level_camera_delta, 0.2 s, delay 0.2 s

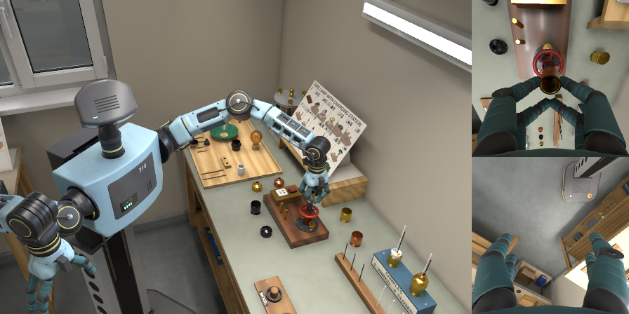R -378 751 532, 0 100 0, 50 0 86, 112, tips 19 -66 131, 19 66 131, -19 66 131, -19 -66 131. L 288 980 1076, 6 100 1, 94 -6 32, 22, tips 19 19 131, 19 -19 131, -19 -6 126, -19 6 127. Base. Camera 1175, 0 59 80, 100 0 0

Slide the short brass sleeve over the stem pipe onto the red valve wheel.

R499500500 L500503500501500504485t500487495i500523490m500507496r500492496 B500500500
